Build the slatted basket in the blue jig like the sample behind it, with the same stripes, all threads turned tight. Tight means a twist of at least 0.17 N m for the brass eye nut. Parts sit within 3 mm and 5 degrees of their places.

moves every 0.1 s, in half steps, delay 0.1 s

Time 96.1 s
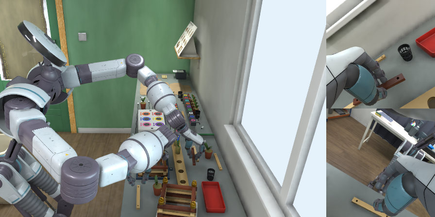C525 R476711502499600500400499495026t521534653i534582655m509581654e437644422 L551722579501600501400501503010t521459653i534429655m508428654e459618662

L435418507499544502500e457444565
Re498498499 L434422509500546503500e454446560
L436416506499548502500e453444555
L428436507500550503500
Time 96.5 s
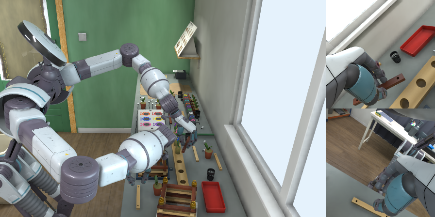C525 R476710503500600500400500495026t521534653i534582655m509581654e437644422 L538704581502600501406502533010t521459653i534429655m508428654e450605675

L425452507499552502500
L420476508499556504500
L416494510499558504500e464516553
L417498509499560502500e468532551
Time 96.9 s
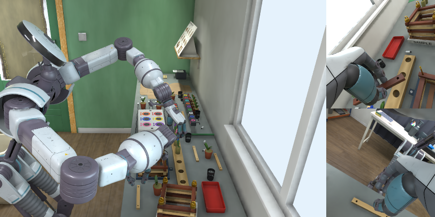C525 R476711503499600500400499495026t521534653i534582655m509581654e437644422 L521694582501600501425500566010t521459653i534429655m508428654e440601686

L417506509499560502500e472548549
L417514509498558503500e477554542
L417520509499558504500
L420524508500556503500
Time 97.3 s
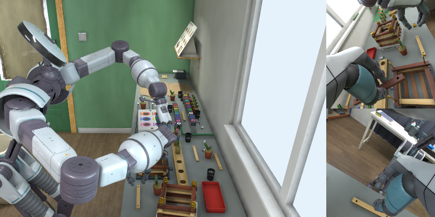C525 R476711503499600500400499495026t521534653i534582655m509581654e437645422 L504695583502600501460500592010t521459653i534429655m508428654e434609697

L435524507499546502500
L452518505499534502500
L473510503500518503500
L493504500500506503500e502500497
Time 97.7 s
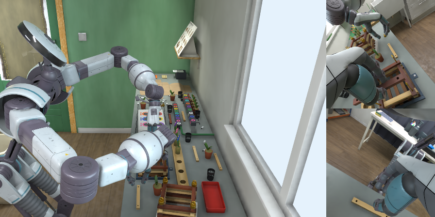C525 R476711503500600500400500495026t521534653i534582655m509581654e437644422 L490699584502600500493500600010t521459653i534429655m508428654e431618702

hold
hold
hold
hold
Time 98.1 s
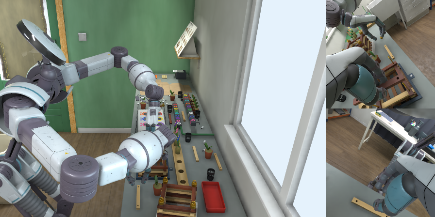C525 R476711503499600500400499495026t521534653i534582655m509581654e437644423 L489700584501600500495500600010t521459653i534429655m508428654e431618701

L498512499500498503500
L498524499500496503500
L498530499499496502500
L500528500
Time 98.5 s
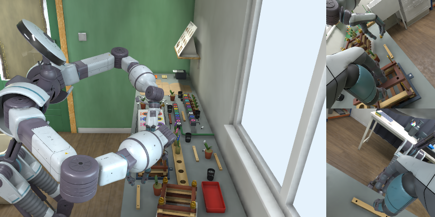C525 R476711503499600500400499495026t521534653i534582655m509581654e437644422 L488702584499600500494500600010t521459653i534429655m508428654e432620701

L500526500
L500522500e505504496
L500514500
hold
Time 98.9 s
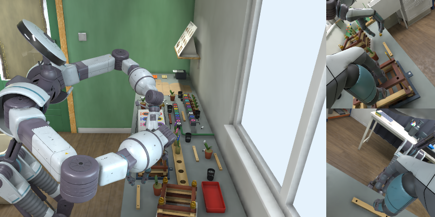C525 R476711503500600500400500495026t521534653i534582655m509581654e437644422 L488708584499600500493500600010t521459653i534429655m508428654e432622701

hold
hold
hold
hold
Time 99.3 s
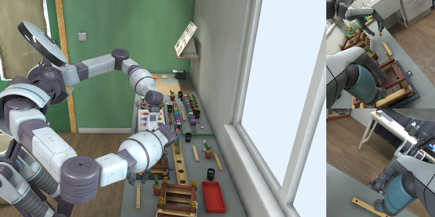C525 R476711503500600500400500495026t521534653i534582655m509581654e437644422 L488708584499600500493500600010t521459653i534429655m508428654e432622700

R502550501 L500528500
R502600501500498500500e503536510 L500558500502500501500
R502626501e507550518 L503574500500500503500i497513495m500510496
R503614500e504544515 L503566500
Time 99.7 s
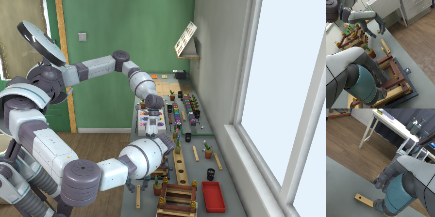C525 R476724503499600500400499494026t521534653i534582655m509581654e438649423 L488716584499600500493500600010t521459653i534429655m508428654e433625700

R498582499 L499548502
R498540499 L497524500
R497514500
hold
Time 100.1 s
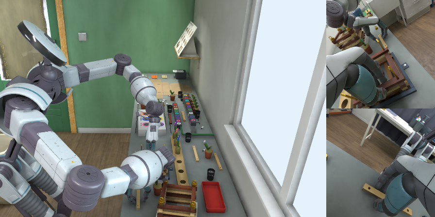C525 R476739503499600500400499494027t521534653i534582655m509581654e438656426 L489725584498600500493500600010t521459653i534429655m509428654e435630698

Rt500501500
hold
Rt500504500i500498500m500498500 Lt503482495i498510497m499508497
Rt500506500i500495500m500495500 Lt501494499i499503499m500503499
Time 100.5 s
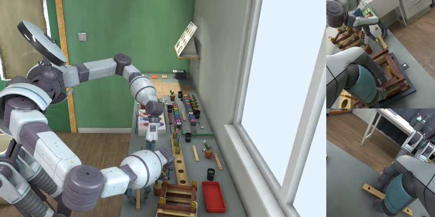C525 R476739503500600500400500494027t521534653i534582655m509581654e438656426 L488725584498600500493500600010t521459653i534429655m509428654e435630698

R501502498i500495500 Lt500501500i500499500m500499500
Rt500507500i500494500m500495500 L502502501
Rt500507500i500494500m500495500 Li500499500m500499500
Rt500507499i500494500m500495500 Lt500500499i500499500m500499500
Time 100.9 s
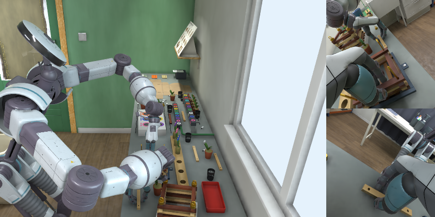C525 R476739503500600500400500494016t521539654i534575655m509575654e438656426 L488725584498600500493500600014t521461653i534427655m509426655e435630698

Rt500503499i500494500m500499500 L501498498t500503500i500497500m500497500
Rt501509498i499497499m500498499 L501484498t500507500i500491500m500492500
Rt502518495i498494497m499494497 L502466501500498500500t500510500i500489499m500490499
Rt503526491i498491495m499490495 L499446512500494500500i500490500m500491500e485468514
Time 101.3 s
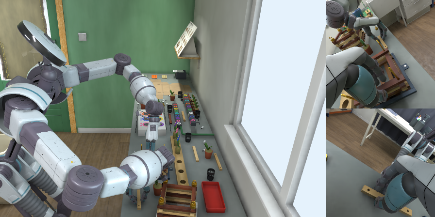C525 R476739503500600500400500494012t521540654i534572655m509573655e438656426 L489723584498600500493500600024t521465653i534421655m509420655e435630699

Rt503527491i498489496m499489495 L496438522500488500500t501503500i500495500m500495500e473458523
Ri498488496 L493450540500478500500
R498498499t503525491 L491468556500468500500
R499476502 L490484565502464501500
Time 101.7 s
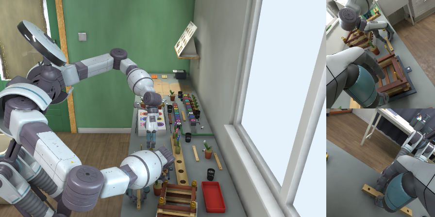C525 R476739503500600500400500494010t521542654i534572655m509573654e438656426 L488712590499600500480500598036t521470653i534414655m509414654e429622704

R499448504 L492484566502462501500e436470547
R501414516 L492482566501462498500
R499394532 L490482565501464498500
R498392553e530464520 L489486566500464500500
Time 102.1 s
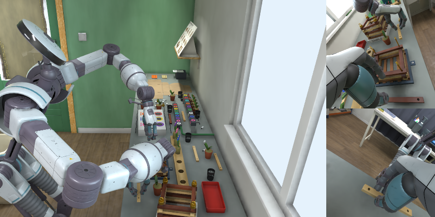C525 R476725505500600500400500494010t521542654i534572655m509573654e438652425 L485708604499600500454500589036t522470653i534414655m509413654e415617714

R500398572e541462532 L492484569500462500500e433498538
R501412587e551470549 L492484569503462500500
R502426598500502503500e554474559 L493480564503464500500
R500458609500502503500e558488572 L491484563501464498500
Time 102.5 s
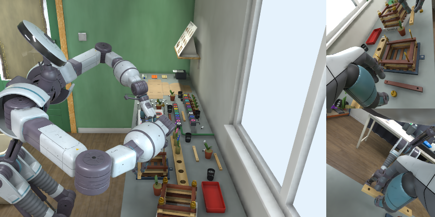C525 R476705521500600500400500494010t521542654i534572655m509573654e446644431 L483704619499600500431500573036t522470653i534414655m509413654e400617722

R501482620e560498584 L492484566501462498500
R501496627e560506594 L490486567500462500500
R502496623500502500500e553506593 L491486563500464500500
R501498600e539506576 L492486551501472498500
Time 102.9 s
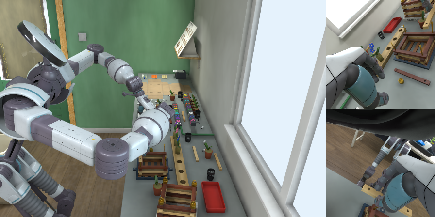C525 R476700546499600499400499495010t521542654i534572655m509573654e458643449 L481701633500600499414500551036t522470653i534414655m509413654e385620728

R500498572e526502556 L496488536503480500500
R500502534 L498496516502490501500
R501500508 L500498503
R501502498
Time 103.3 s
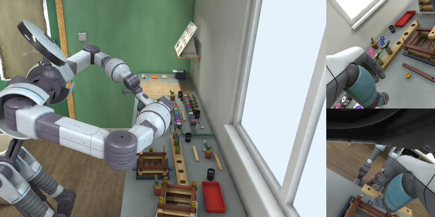C525 R475700559499600499400499496010t521542654i534572655m509573654e465643463 L480699639500600499408500539036t522470653i534414655m509413654e377622730

hold
hold
hold
R499500502
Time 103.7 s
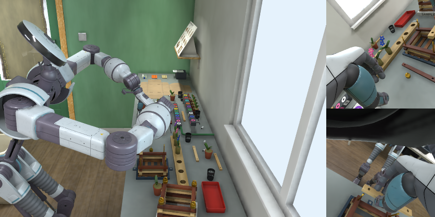C525 R475700559499600499400499496010t521542654i534572655m509573654e465644463 L480699639500600500408500540036t522470653i534414655m509413654e377623730

L500500500
hold
L499500502
hold
hold
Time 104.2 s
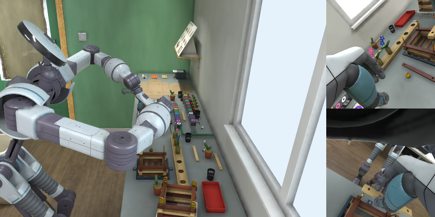C525 R475700559499600500400499496010t521542654i534572655m509573654e465644463 L480699639500600500408500540036t522470653i534414655m509413654e377623730

R500522500500502500500
R500542500
R500542500502502501500
R500526500
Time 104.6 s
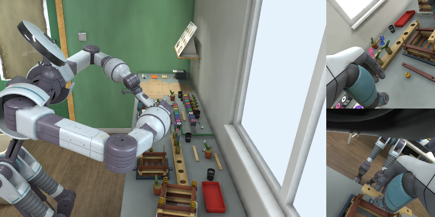C525 R475706559499600500400499497010t521542654i534572655m509573654e464646463 L480699639500600500408500540036t522470653i534414655m509413654e377623731

R498514499
hold
R500500500
hold
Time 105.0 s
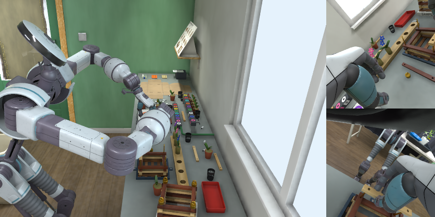C525 R475708559499600500400499497010t521542653i534572655m509573654e464649462 L480699639500600500408500540036t522470653i534414655m509413654e377623731

hold
hold
hold
R501500498
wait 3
R500522500e500502500
R500544500
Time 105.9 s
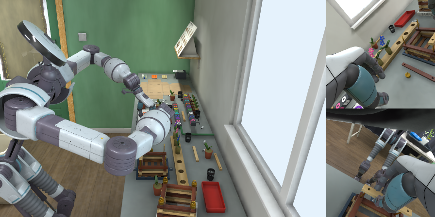C525 R475708559499600500400499497010t521542653i534573655m509573654e464649462 L480699639500600500408500540036t522470653i534414655m509413654e377623731

R500556500
R500552500
R500538500t502524492i497487495m499488495
R500522500
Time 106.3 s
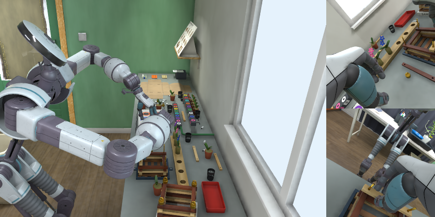C525 R475719559498600500400499497010t521542653i534573655m509573654e463653463 L480699639500600500408500540036t522470653i534414655m509413654e377623731

hold
R499504502
hold
hold
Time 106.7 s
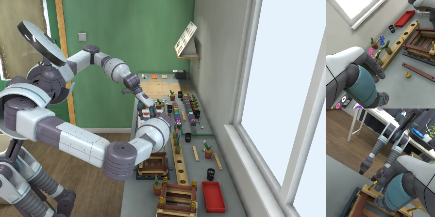C525 R475722559499600500400499497010t521542654i533572655m509573654e463655463 L480699639500600500408500540036t522470653i534414655m509413654e377623731

R500500500t502518494i499490497m500491496
R500498500t501506499i500497499m500497499
Rt500499500i500501500m499500500
Rm499501500
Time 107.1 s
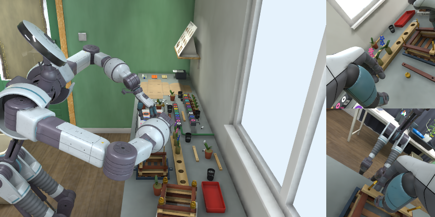C525 R475722559499600500400499497011t521541654i534572655m509573655e463655463 L480699639500600500408500540036t522470653i534414655m509413654e377623731

Ri499501500m500501500
R500496500t500500499i500501500m500501500
R500476500t500498500i500503500m500503500e504480501
R504452501500504500500t500494499i500507499m500507499
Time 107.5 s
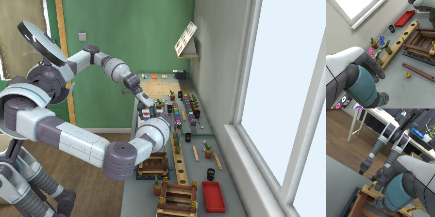C525 R475721559499600500400499497015t521540654i533574655m509575655e463655463 L480699639500600500408500540036t522470653i534414655m509413654e377623731

R524444505500520500500t500492500i500508500m500509500
R543452509500538500500t501495500i500506500m500506500
R558470513500550500500e499486492
R564486514500556500500e499490492
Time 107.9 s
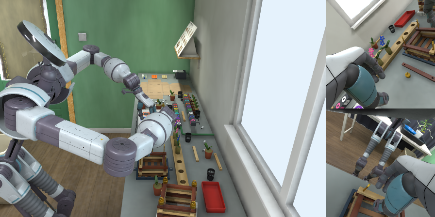C525 R480711560499600500401499512030t521533653i533582655m509583655e463650462 L480699639500600500408500540036t522470653i534414655m509413654e377623731

R567494514500558500500e497498490
R567494514500558500500e495500489
R568494515501558498500e494498488
R565494516501560498500e494496488
